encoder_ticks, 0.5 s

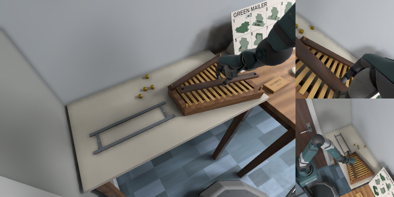R joints 13 29 134 -21 2, 504 -87 113, 2 2 -100, 97 -25 1, 13, tips 15 27 124, 16 63 125, 7 45 62. Torso joints 686. Base. Camera 222 357 594, 58 -25 -78, -49 -87 -9
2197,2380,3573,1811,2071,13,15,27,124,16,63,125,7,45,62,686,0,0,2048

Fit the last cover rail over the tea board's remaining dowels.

2208,2341,3654,1778,2081,0,16,38,122,17,53,122,7,45,62,686,0,0,2048
